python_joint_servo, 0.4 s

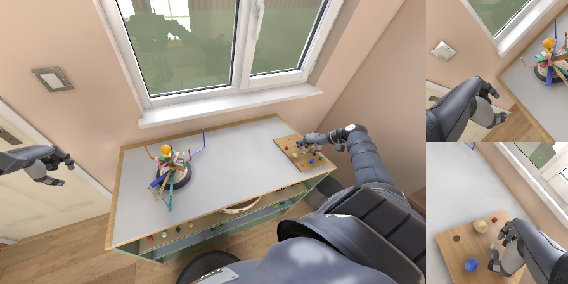R joints -7 57 36 55 84 -78 -74, 356 -695 38, 2 1 -100, 93 37 2, 15, tips 17 26 106, 17 68 107, 6 44 75, -10 40 66, -21 39 59. L joints 53 60 -34 122 67 -84 28, 501 252 270, 2 -1 -100, -94 33 -2, 20, tips 15 -22 125, 15 -72 126, 6 -43 74, -10 -40 66, -21 -39 60. Torso joints 711. Base. Head -26 46. Camera 123 -35 623, 63 -30 -72, -43 -90 0
right.servo_j([-0.124, 0.992, 0.636, 0.962, 1.473, -1.366, -1.284])
right.gripper.move(0.015)
right.move_thumb(0.017, 0.026, 0.106)
right.move_index(0.017, 0.068, 0.107)
right.move_middle(0.006, 0.044, 0.075)
right.move_ring(-0.010, 0.040, 0.066)
right.move_little(-0.021, 0.039, 0.059)
left.servo_j([0.919, 1.054, -0.595, 2.127, 1.164, -1.472, 0.494])
left.gripper.move(0.020)
left.move_thumb(0.015, -0.022, 0.125)
left.move_index(0.015, -0.072, 0.126)
left.move_middle(0.006, -0.043, 0.074)
left.move_ring(-0.010, -0.040, 0.066)
left.move_little(-0.021, -0.039, 0.060)
torso.move(0.711)
base.move(0.000, 0.000, 0.000)
head.move(-0.449, 0.801)

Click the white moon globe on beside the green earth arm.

right.servo_j([-0.105, 0.980, 0.615, 0.936, 1.467, -1.351, -1.308])
right.move_ring(-0.010, 0.040, 0.067)
left.move_ring(-0.010, -0.040, 0.065)
head.move(-0.452, 0.801)
